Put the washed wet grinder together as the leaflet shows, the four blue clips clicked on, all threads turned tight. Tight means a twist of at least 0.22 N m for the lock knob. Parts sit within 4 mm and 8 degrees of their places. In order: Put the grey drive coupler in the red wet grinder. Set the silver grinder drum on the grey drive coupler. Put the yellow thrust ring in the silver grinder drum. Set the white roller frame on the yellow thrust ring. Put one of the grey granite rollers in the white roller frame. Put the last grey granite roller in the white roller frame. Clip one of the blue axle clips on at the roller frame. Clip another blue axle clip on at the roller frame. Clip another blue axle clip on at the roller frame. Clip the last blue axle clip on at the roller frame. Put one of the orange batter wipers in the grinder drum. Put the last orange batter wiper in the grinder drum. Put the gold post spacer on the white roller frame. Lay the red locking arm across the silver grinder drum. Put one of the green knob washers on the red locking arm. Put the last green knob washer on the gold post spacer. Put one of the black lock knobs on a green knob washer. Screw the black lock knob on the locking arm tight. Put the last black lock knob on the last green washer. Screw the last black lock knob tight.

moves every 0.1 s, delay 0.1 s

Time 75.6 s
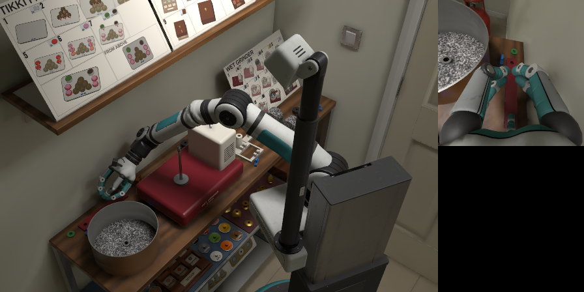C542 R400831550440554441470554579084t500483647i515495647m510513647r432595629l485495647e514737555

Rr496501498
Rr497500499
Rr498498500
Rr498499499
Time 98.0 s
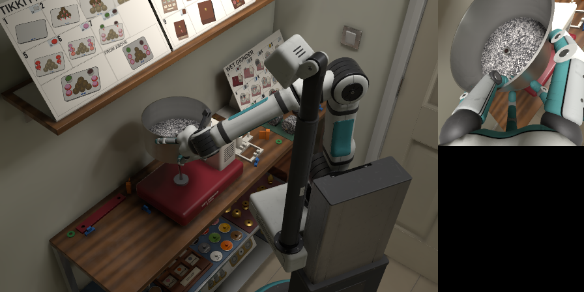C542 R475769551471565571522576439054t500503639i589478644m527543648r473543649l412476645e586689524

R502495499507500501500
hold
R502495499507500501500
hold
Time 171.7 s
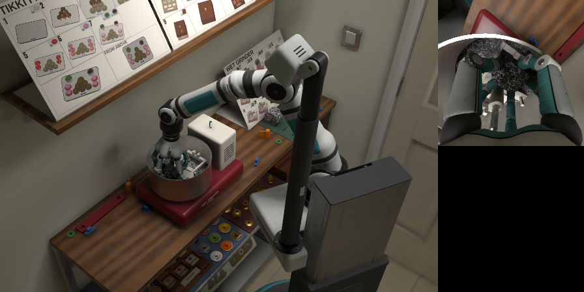C542 R458815564492599491446504584056t500463646i532489646m523531646r480526646l469491646e546700539

Rm501502500r500501500l499499500
Rt500499500i500500499m501502500r500502500l499499500
Ri501500499m501501500r500502500l499498500
Rt500498500i502499499m501501500r500502500l498498500
Rt500499500m501500500r500502500
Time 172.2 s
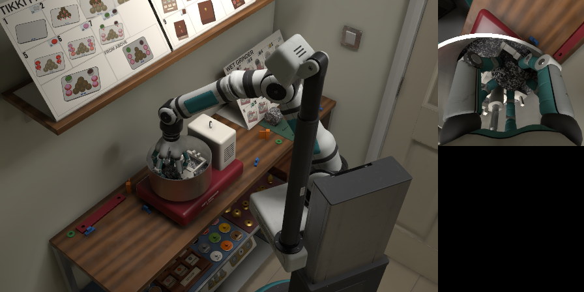C542 R458815564492599491446503584060t500461646i534489647m524533646r479528646l467491646e546700539

Rm500499500
Rt500501500i503500500
Rr500501500
hold
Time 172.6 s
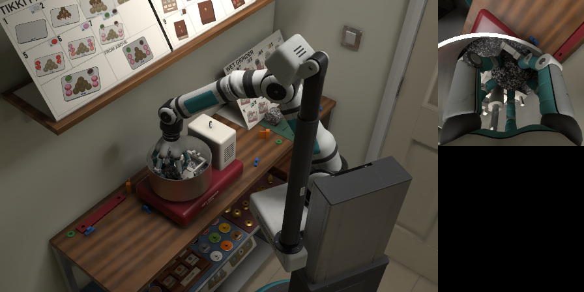C542 R458815564492599491446503584061t500461646i534489646m524532646r479529646l465489646e546700539

Ri503499500
R502493499t500498500i506498500m501502500r498502500l498499500
R502483499t500494500i513496499m503505500r495507500l492497500
R502474500t500490500i518495499m505508500r493510501l488496501
R502468500i519495499
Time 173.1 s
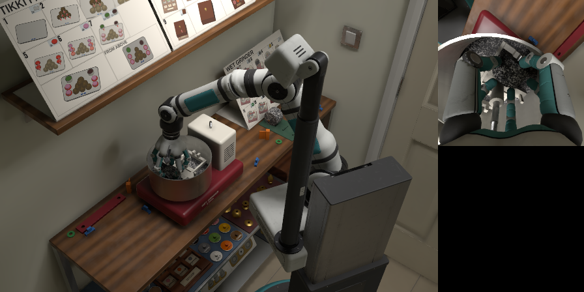C542 R459813564492599491446504584063t500460646i536488646m524533646r478530646l464489646e547700539

R502465501t500495500i509497500m503504500r496505500
R503465501i499500501l497499500
R505465503i495501501r499501500
R509465508500499499500
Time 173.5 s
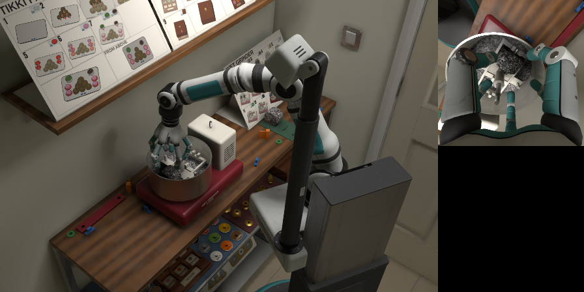C542 R459797565492599491446503584082t500450646i552483646m529540646r471540646l453485647e553697537

R516471517500498499500
R526483527501497499500
R533493535501496499500
R536497539501495498500
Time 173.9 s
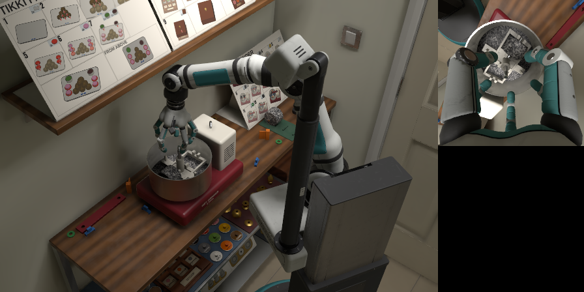C542 R466786572494599492444503583083t500450646i548484646m529540646r471540646l453485647e559694537

R538499541501495498500
R538501540502494498500
R538501540502493498500
R538502539502493498500
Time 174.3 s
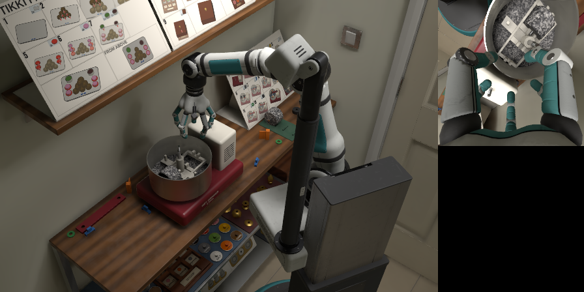C542 R482785590496600493437503578083t500450646i548484646m529540646r471540646l452485647e565693539

R538503539502493497500
R537505539503493497500
R537508540503493498500
R537511539502493498500
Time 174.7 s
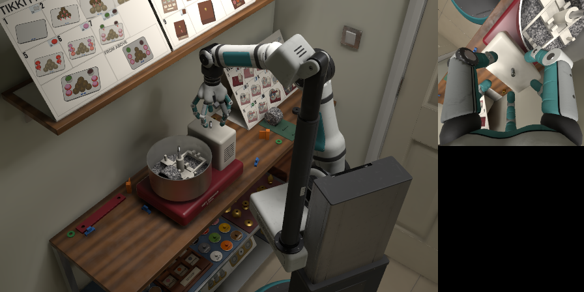C542 R496787606500600494430504572083t500450646i548484646m529540646r471540646l452485647e567693543

R536513538502492498500
R536515538503492498500
R536517537503493498500
R535519537503493498500
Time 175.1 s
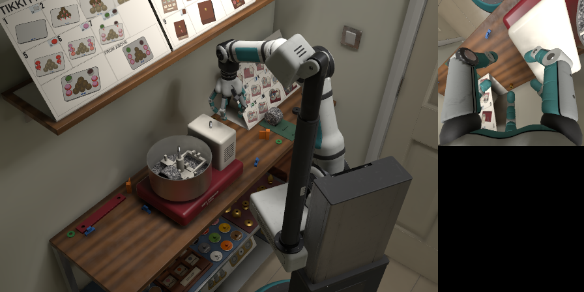C542 R514793625503600498422504562083t500450646i548484646m529540646r471540646l452485647e568695550

R534522537503493498500
R533523536503493498500
R533523536503493498500
R532524536503494499500
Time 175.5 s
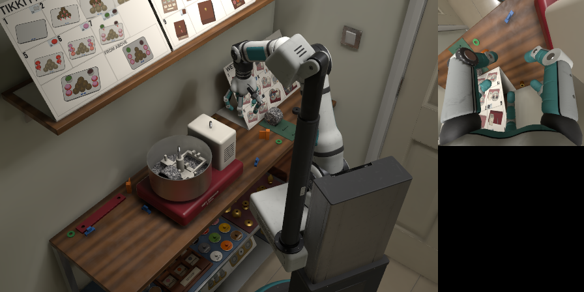C542 R527802640505600501416504554083t500450646i548484646m529540646r471540646l452485647e568698559

R532525536503494499500
R533525536503494499500
R533525535503495499500
R532525534503495499500
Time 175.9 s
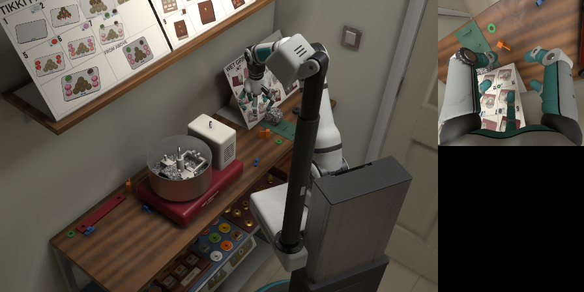C542 R542814658507600505411504545083t500450646i548484646m529540646r471540646l452485647e570704571

R530523533503495499500
R527521529502496499500
R523517523
R517513517501499500500
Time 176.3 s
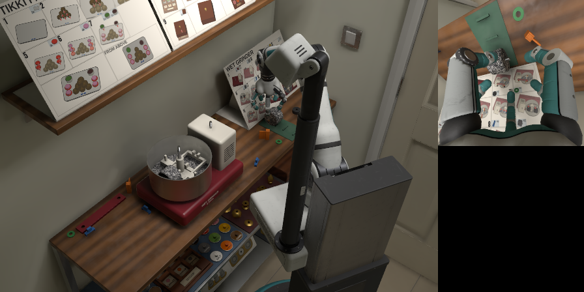C542 R555825673508599508408504538083t500450646i548484646m529540646r471540646l452485647e572712582

R512508512502499500500
R508505508
R506503505501499500500
hold
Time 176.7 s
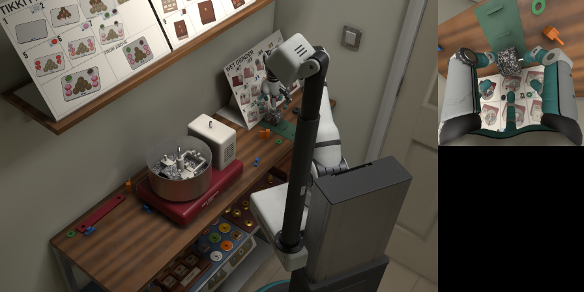C542 R561829679508599509407504537083t500450646i548484646m529540646r471540646l452485647e574716587

hold
hold
hold
hold
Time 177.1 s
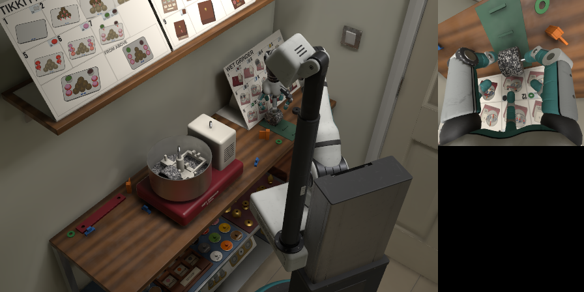C542 R562830680508599510407504536083t500450646i548484646m529540646r471540646l452485647e574717587

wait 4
R500499499
hold
hold
hold
R501508499
R502517500
R502521500
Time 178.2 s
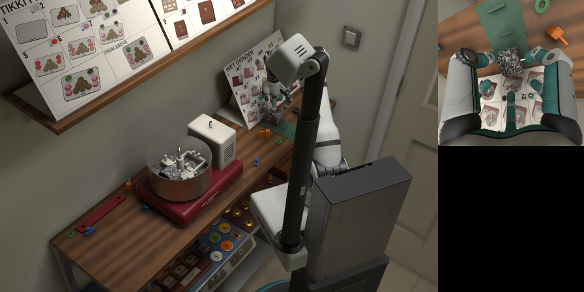C542 R561831680508599510407504536083t500450646i548484646m529540646r471540646l452485647e574717587

R501518500
R501515499
R501510499
R501505499
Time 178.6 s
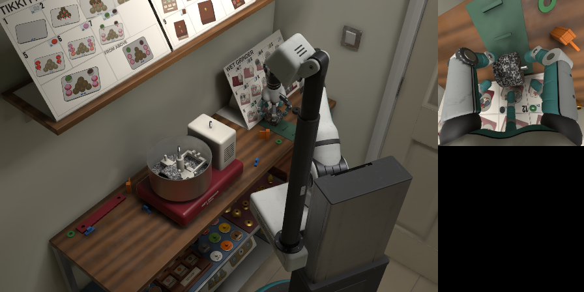C542 R562839680508599510407504536083t500450646i548484646m529540646r471540646l452485647e574721591

hold
hold
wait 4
Rt500503500i497501500m498497500r502497500l503501500
Rt500507500i494502500m496495500r504494500l507502500
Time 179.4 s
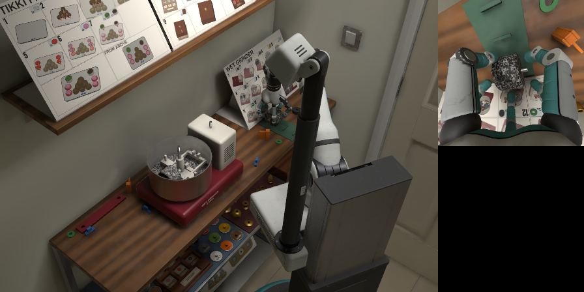C542 R562841680508599510407504536083t500450646i548484646m529540646r471540646l452485647e574721591

Rt500510500i491503500m494492500r506492500l510503500
Rt500511500i490503500m494491500r506491500l511503500
Rt500511500i489503500m493491500r507491500l511503500
Rt500511500i489503500m493491500r507491500l511504500
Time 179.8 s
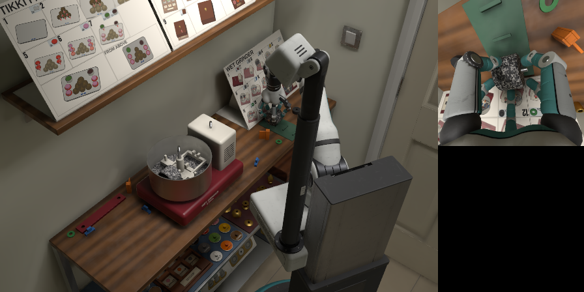C542 R562841680508599510407504536062t500461647i538488646m523531646r477532647l463488647e574721591

Rt500501499m498497500r501498499l501500499
Rt500507497i495502498m496495497r506490496l509503496
Rt500514494i487504494m491487493r512481491l518505492
Rt500519492i482506490m487483490r516477488l525508489
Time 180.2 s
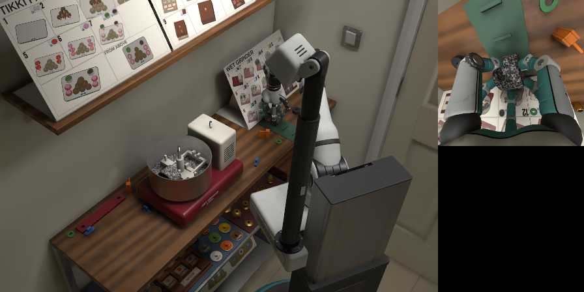C542 R562841680508599510407504536056t500463647i531490646m520526646r478531647l466489647e574721591

Rm487485491l524508489
Ri484503493m487488492r515476488
Ri485501494r515476487l523507489
Ri485500494m486488492
hold
hold
Ri485499494m485489492r514475487
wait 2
R501488499i485498494m485490492
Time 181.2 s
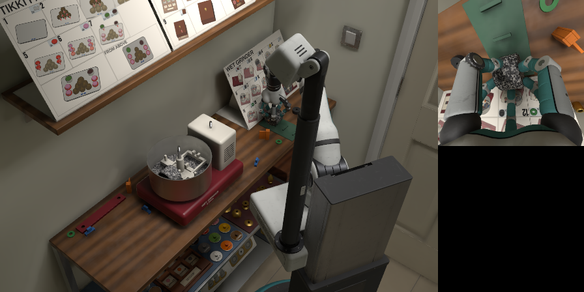C542 R562841680508599510407503536054t500464646i530492644m519524645r478531647l467489646e574721591

R501477499
R500465499500500500500i485497494m485491492l524508488
R498458496
R493454489
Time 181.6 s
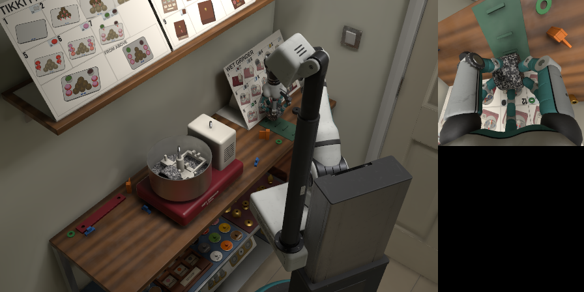C542 R562834680508599509407504536053t500464646i530492644m519524645r478531647l467489646e574718588

R488453480i485496495m484491493
R483455472
R479460467
R477465463
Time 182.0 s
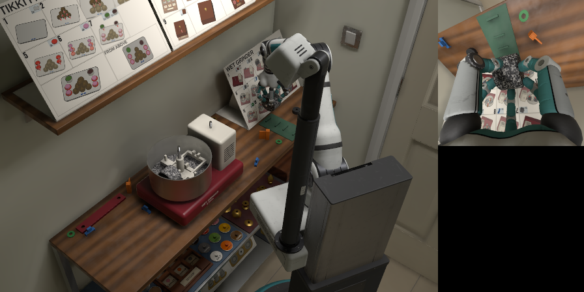C542 R555812670508599510407504536053t500464646i530492645m519524645r478531647l467489646e574707577

R476467461t500518493i485495495m484492493l525509488
R475470460
R474472459
R474474458i485494495m484493493r514475487
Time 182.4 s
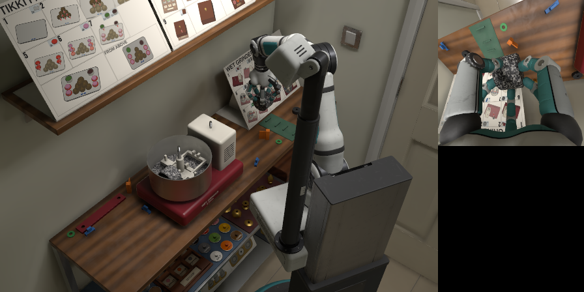C542 R544799653508599510407504536053t500464646i530492645m519524645r478531647l467489646e573698561

R473475458
R473477457
R472478457
R472479457i486493495m483494493l525509487
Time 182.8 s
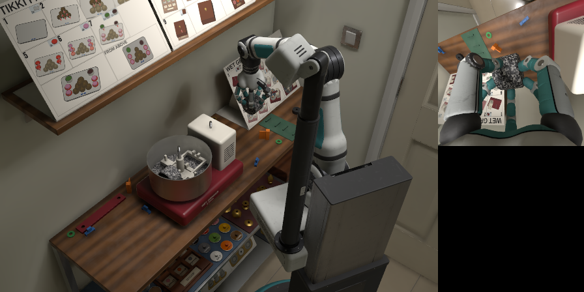C542 R532790635508599510407504536053t500464646i530492645m519525645r478531647l467489647e574693547

R471481458
R469483457
R468486457
R467489458
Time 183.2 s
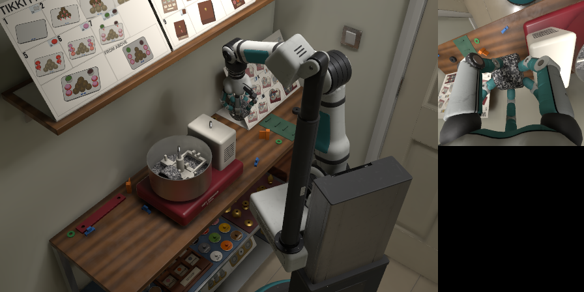C542 R518782616508599510407504536053t500464646i530491645m519525645r478530647l467489646e577690536

R466491459i486492495m483495493r514475486
R463494460500501501500
R461497462
R458501466
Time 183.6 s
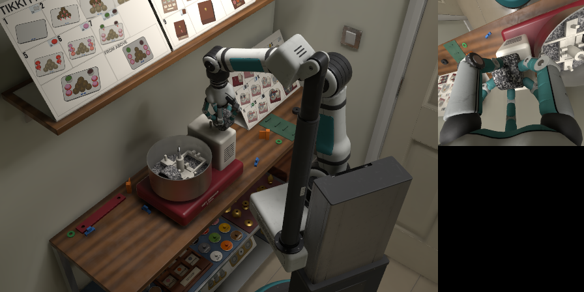C542 R502780598508599510407503537053t500464646i530491645m519525645r478530646l467489646e576690532

R456504470
R456505476i487492495m483496494r513475487
R459506483
R468512490
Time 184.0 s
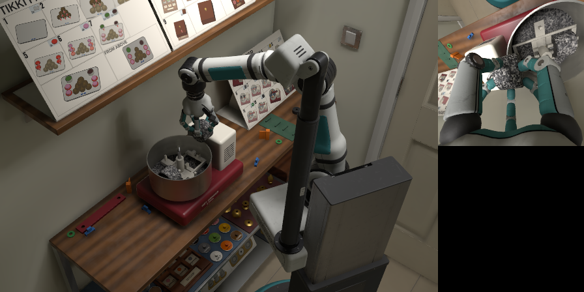C542 R485782587508599510407504537053t500464646i530491645m518525645r478530646l467489647e567692534

R479518495
R491522498
R499523499
R502521499
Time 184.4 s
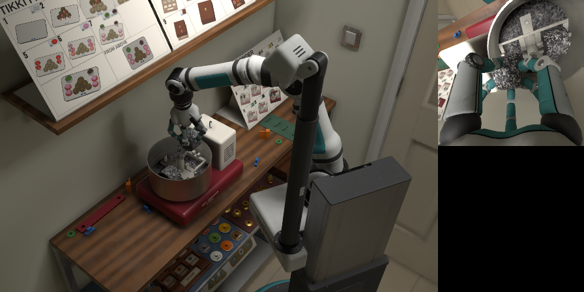C542 R475792584508599510407504537053t500464646i530491645m518525645r478530646l467489647e558695537

R502517499500500500500
R501512499
R501506499
hold
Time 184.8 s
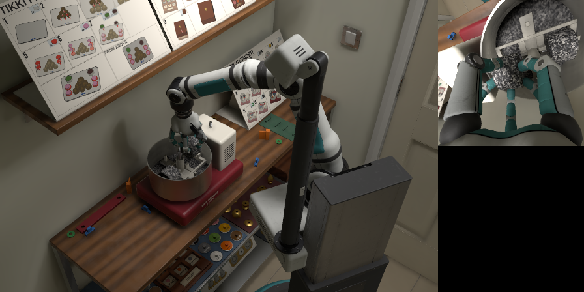C542 R475800584508599510407504537053t500464646i530491645m518525645r478530646l467489647e555696539

R502498500
hold
hold
hold
hold
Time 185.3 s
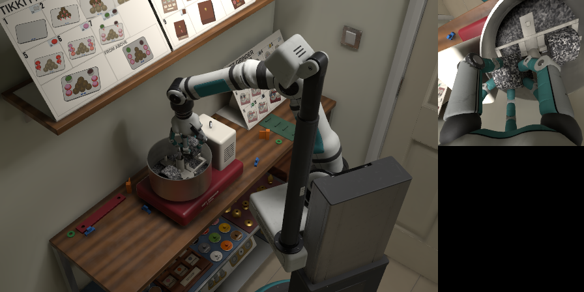C542 R475800584508599510407504537053t500464646i530491645m518525645r478530646l467489647e555696539

Ri488492496m484496494r513474487
hold
hold
hold
hold
R502497499
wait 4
R500498499500499500500
R499500499500498500500t499517493i489492496m485497495r512474487
R500502499
R501502499
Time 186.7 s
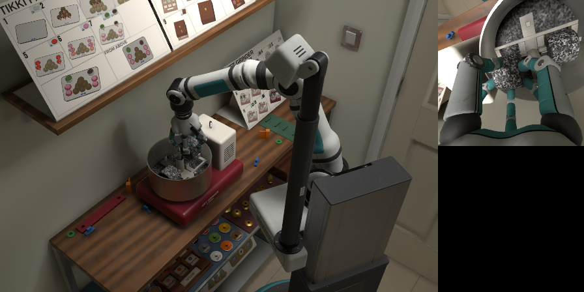C542 R475801584508599510407504536053t500464646i530491645m518525645r478530646l467489647e555696539

R502502499
R502502499
R502503499
R501503500
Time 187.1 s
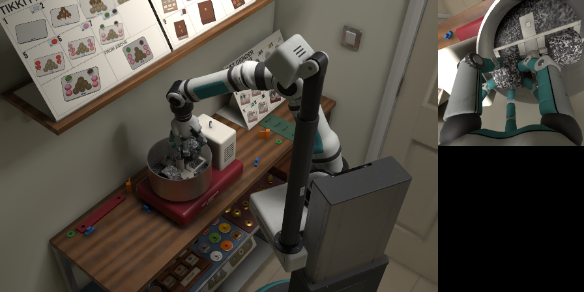C542 R475803584508599510407504536053t500464646i530491645m518525646r478530646l467489646e554697539

R501502500
R501502499t499518493i489492497r512473486l525510487
R502503499
R502503499
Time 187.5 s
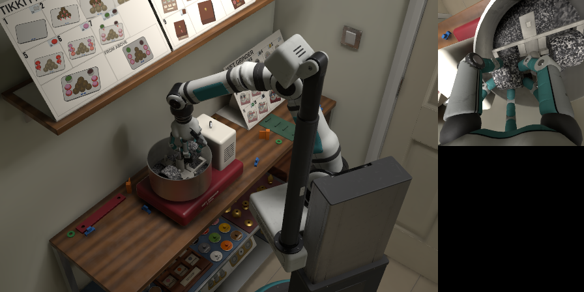C542 R475805584508599510407504536053t500464646i530491645m518525646r478530646l467489647e553697540

R502502500
R501502499
R501502499
R501503499
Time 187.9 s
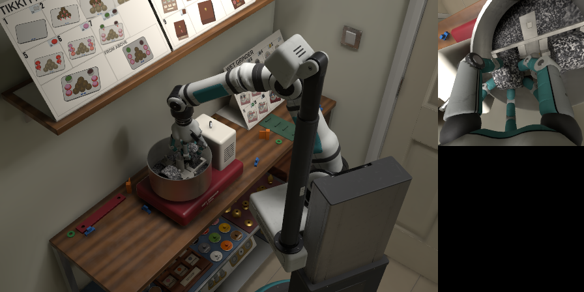C542 R475808584508599510407504536053t500464646i530491645m518526646r478530646l467489647e552698540

R501503500
R502502500
R502502499
R502502499
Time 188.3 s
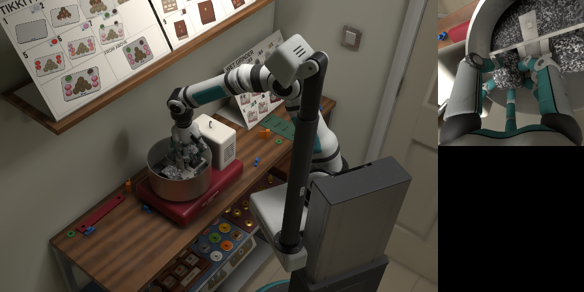C542 R475810584508599510407504536053t500464646i530491645m518526646r478530646l467489647e551698541

R501503499
R501503499t499518493m487496495
R501503499
R502502499
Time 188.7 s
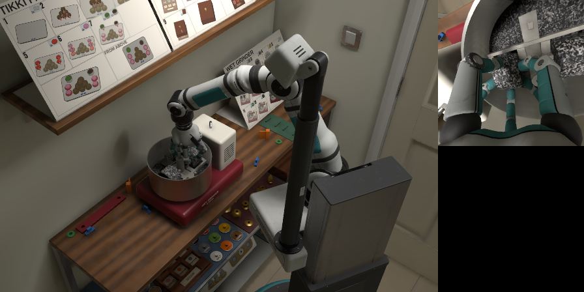C542 R475813584508599510407504536053t500464646i530491645m518526646r478530646l467489647e550699541

R502502499
R501501500
R501499500
R502498500500500501500
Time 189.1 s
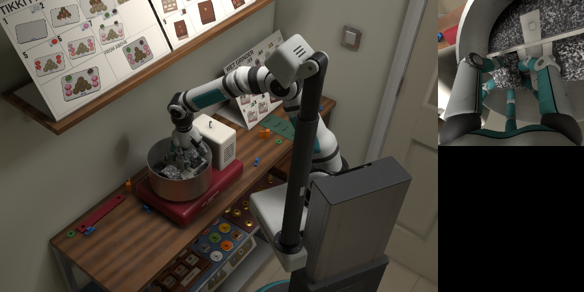C542 R475815584508599510407504536053t500464646i530491645m518525646r478530646l467489647e549699541

hold
hold
R502498499500503500500
R503498498500505500500
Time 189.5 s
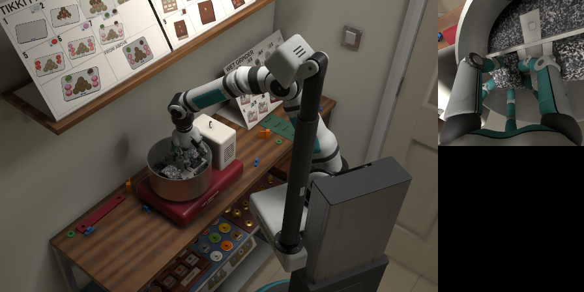C542 R475815584507599510407503535053t500464646i530491645m518525646r478530646l467489647e550699541

Rt499517493r512474487l525510486
Rt499518493r511475488
hold
hold
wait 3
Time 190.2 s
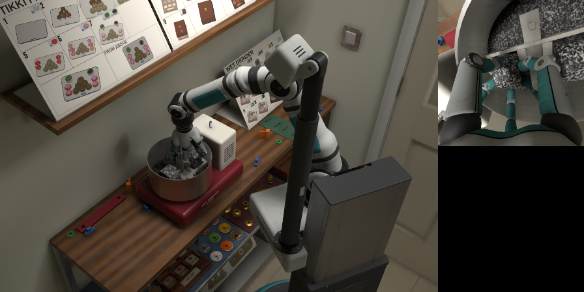C542 R475815584508599510408503539053t500464646i530491645m518526646r478530646l467489646e550699541

R502499500t500509497i495498498m494497498r506487495l513506494
Rt500499500i499500500m500499500r500499500l501500500
Ri501500500m500501500r499500500l499500500
Ri501499500m500501500r499501500
Rt500499500m500502500l499500499
Ri501498500r499501500l499499499
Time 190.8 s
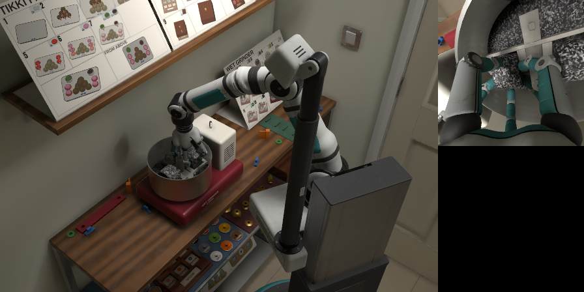C542 R475815584508599510408504539057t500462646i531492645m520526646r477531647l465489647e549699541

Rt500498500i502498500m501503500r498501500l498499499
Ri503498500r498501500l497498500
Ri501499500r499501500l497498500
Rt500501500m500502500r501500500l496498500
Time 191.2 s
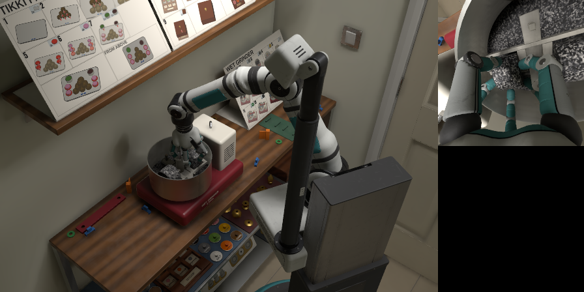C542 R475815584508599510408504539060t500461646i533490645m520528646r476533647l465489647e549699541

Rr501499500
hold
R502499500l495498500
hold
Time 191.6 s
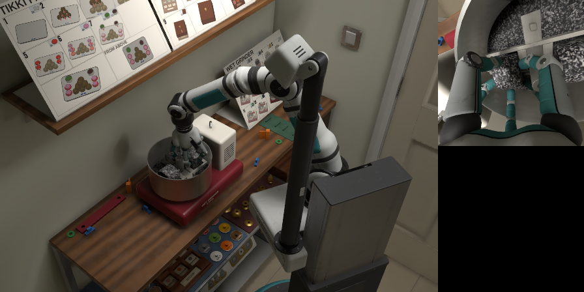C542 R475815584508599510408504539060t500461646i534489645m520529646r476533647l465489646e549699541

Rm501501500
R502493500l495497500
R502482500m501500500
R501472499m500499500l495498500
R501466499
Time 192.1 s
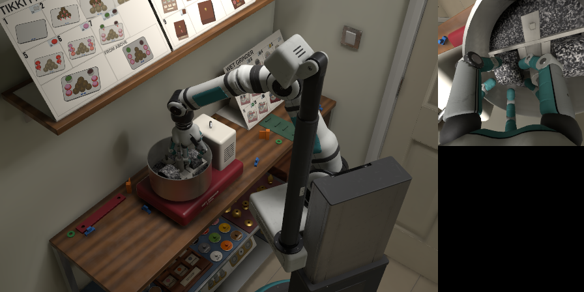C542 R475810584508599510408503540061t500461646i534489645m521530646r476532647l462487646e551698540

R500467498t500499500i503499501m502502501l500500501
R500472498l502501501
R501482499i503499501l503501500
R501491500i502499500
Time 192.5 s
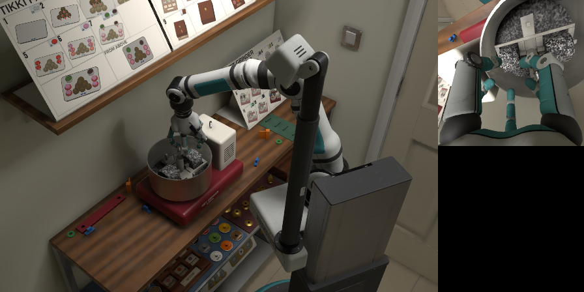C542 R475797583508599510408503540062t500461646i536489646m522531646r476532647l461487647e556696538

Rm501501500
hold
hold
Rt500477501i515495502m495493501r491512502l508503501
Rt500475501r491513502
